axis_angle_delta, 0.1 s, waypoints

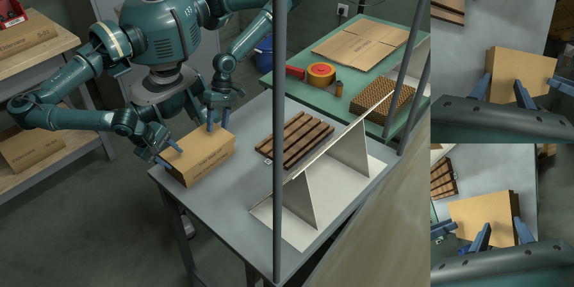R 390 -249 89, 16 45 -88, 14 -89 -43, 50. L 380 -64 89, 21 -43 -88, -4 -90 43, 51. Base. Camera 1148 -584 890, -61 40 -69, 63 77 -11

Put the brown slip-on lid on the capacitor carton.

right position: 0.0 0.3 -0.2; rotation: 0.94 0.06 0.34 0.7; gripper: 4.9
left position: 0.0 -0.3 -0.3; rotation: -0.94 -0.13 -0.31 0.7; gripper: 5.0
base: 0.0 0.0 0.0
